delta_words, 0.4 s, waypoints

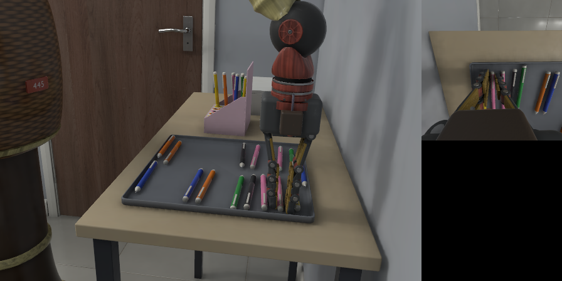R 129 323 615, 0 100 0, -99 0 12, 14. Base. Camera 347, 1 34 94, 100 -2 0

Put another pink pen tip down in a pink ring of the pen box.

R right 0 tipaway 0 close 14 B500500500
